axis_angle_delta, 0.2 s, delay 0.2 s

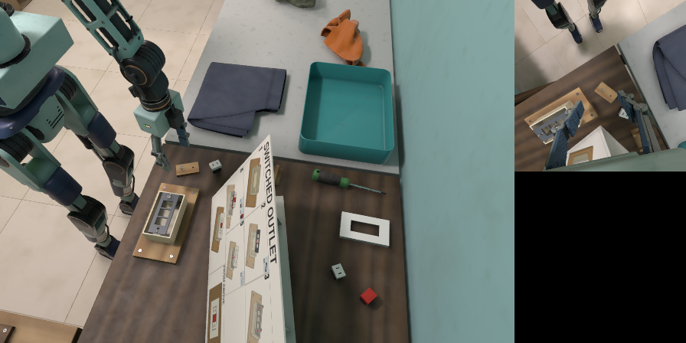R 475 -60 901, 0 0 -100, 19 98 0, 76. Base. Camera 823 -512 1601, -15 53 -83, 97 26 -1

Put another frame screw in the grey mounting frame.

position: -0.2 0.7 -2.0; rotation: 0.00 0.02 1.00 13.8
